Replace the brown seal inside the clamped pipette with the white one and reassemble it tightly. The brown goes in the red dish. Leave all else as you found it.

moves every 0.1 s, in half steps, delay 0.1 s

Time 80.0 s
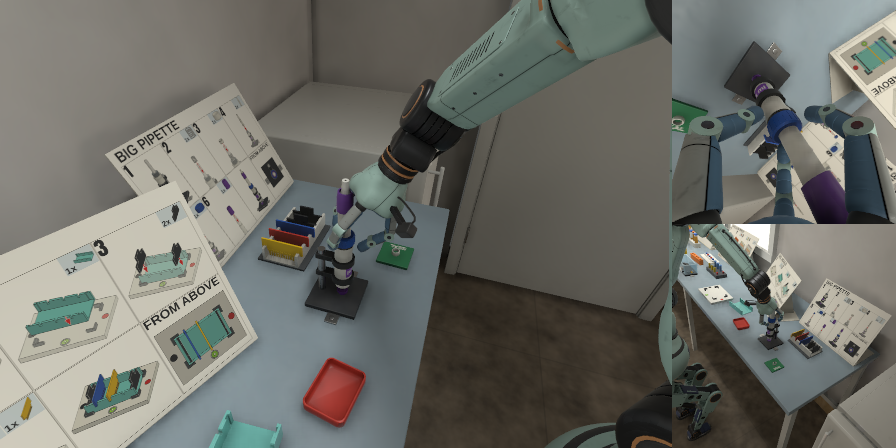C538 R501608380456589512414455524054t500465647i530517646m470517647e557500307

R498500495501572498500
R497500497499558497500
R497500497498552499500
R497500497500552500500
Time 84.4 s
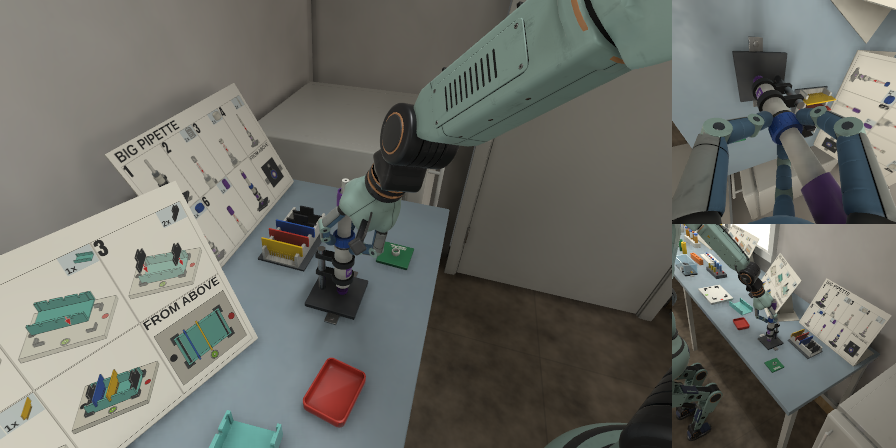C538 R501608380464589528429455554033t500477645i523511646m477513646e558499303

R502498510501422503500
R501496512502410501500t500512495
R499496513502398501500
R496496514500390500500
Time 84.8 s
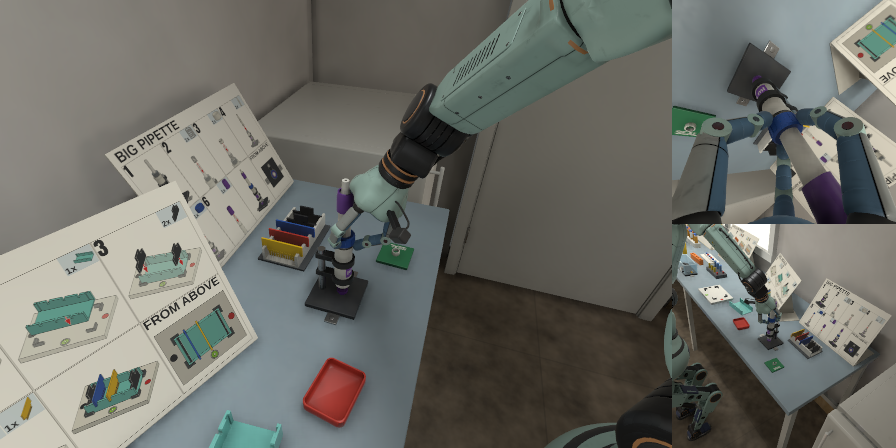C538 R501608380455589502411455503033t500477645i523511646m477512646e555502315

R496498514500390500500
R494498513500388500500
R491498511500390500500
R490498508499388502500
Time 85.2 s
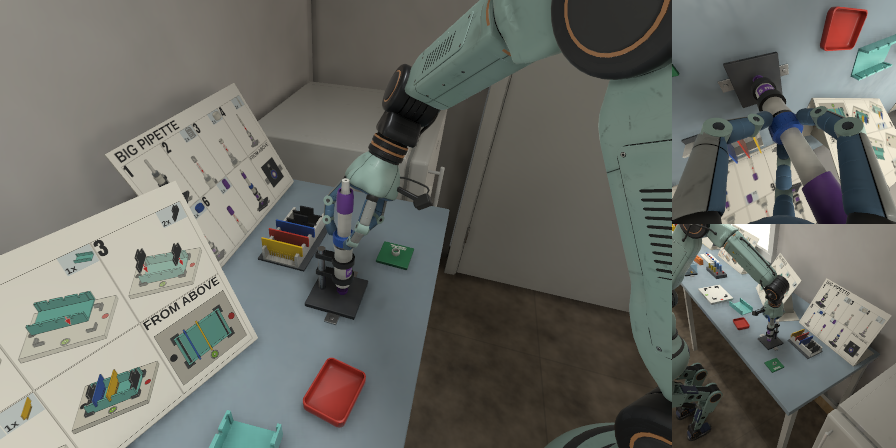C538 R501608381469589467438455436033t500477645i523511646m478513646e548512332

R489498506499388502500
R489498504500404500500
R492496503500428500500
R495496502500456500500
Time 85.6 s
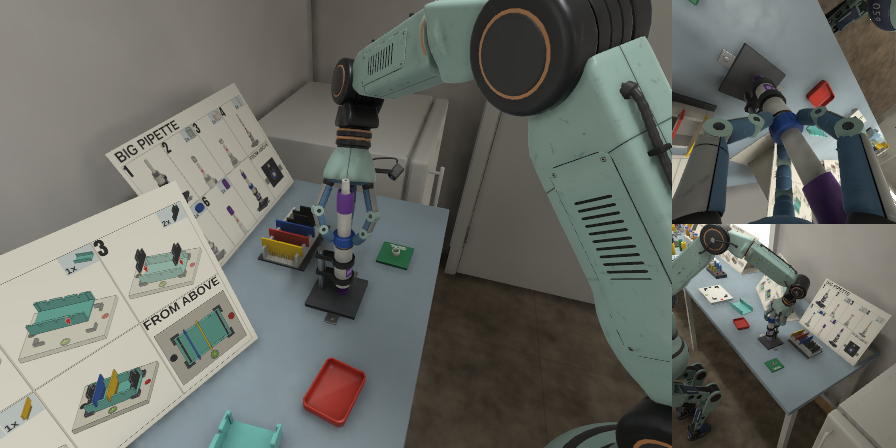C538 R500608382500589454499454411033t500477645i523512646m477513646e539522340

R495498502500480500500
hold
hold
R497498501500502500500t500508497i485495494m515494494
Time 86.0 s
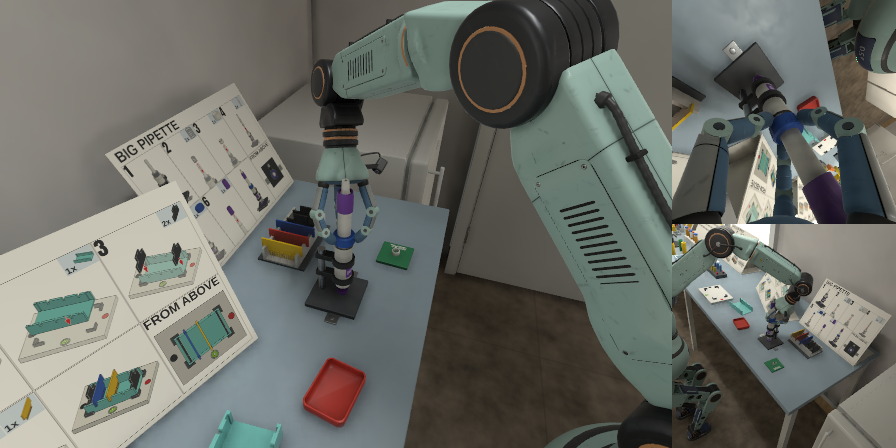C538 R500608382506589454512454412033t500478645i523512646m477513646e538523340

R499498502500508500500t500502499i495498499m505498499
R499498502500526500500t500499500i501501500m499501500
R502498501500550500500t500497500i503502500m497501500
R506498501500578500500t500494500i503503500m495502500
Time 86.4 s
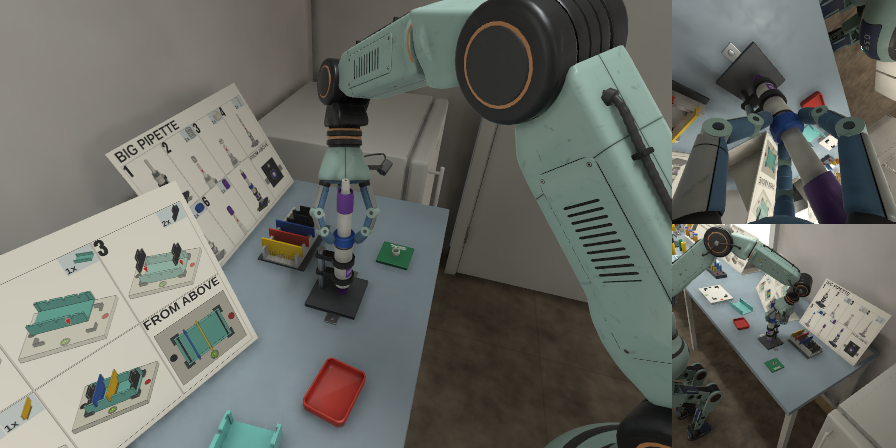C538 R500608382497589454495454411038t500476645i526512646m476515646e540520339

R508498497498600499500t500489501i505505500m493503500
R509498495498608499500t500491501i505505500m495503500
R507500494498610499500i503503500
R506500492500608500500
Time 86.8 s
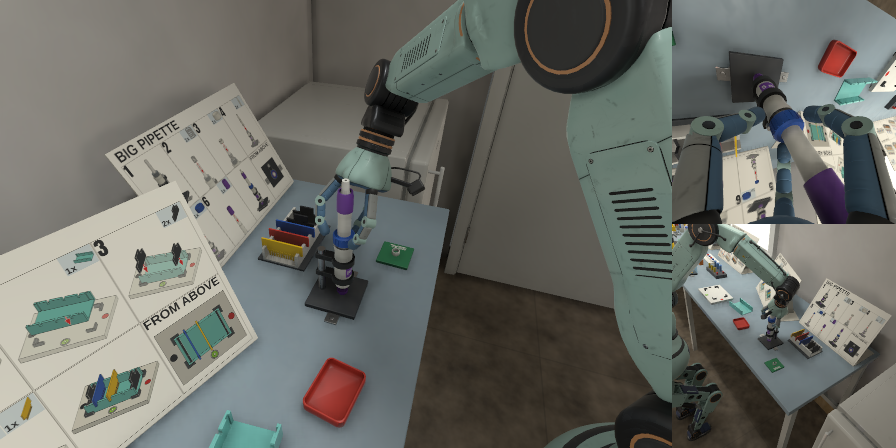C538 R500608382465589470433454442053t500466646i531517646m470517647e549510329

R504498491501608498500
R502498490498610499500
R501500489498606499500
R500500491500596500500
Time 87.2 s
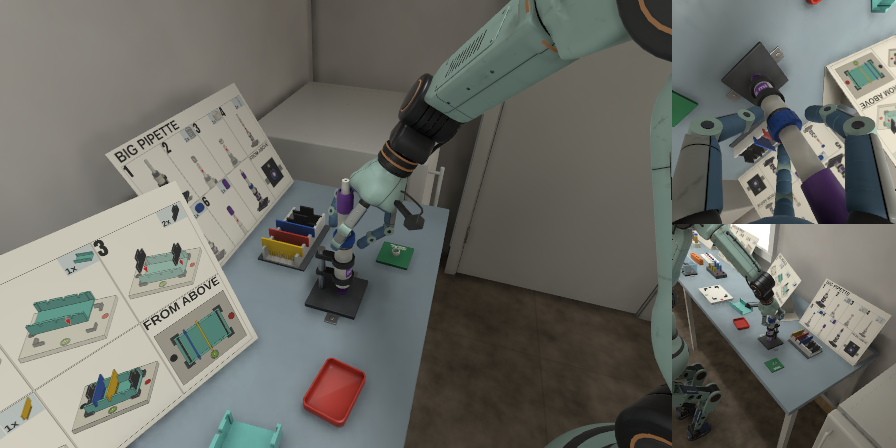C538 R501608381454589505412454511054t500466646i531518646m470518646e556501312

R499500493501584498500
R498500495499576497500
R497500497498564499500
R496500498500554500500
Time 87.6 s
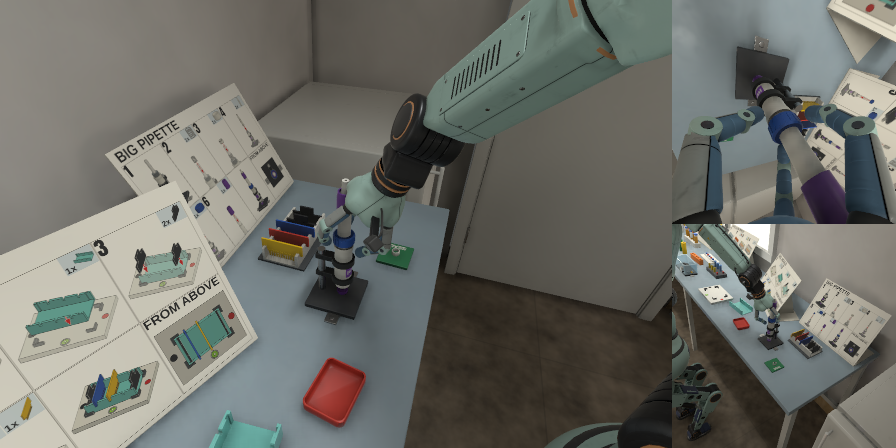C538 R501608380465589529432454557054t500465646i531518646m470518646e558498302

R497502497501550498500
R495500496498550499500
R496500498500552500500
R498500499501554498500
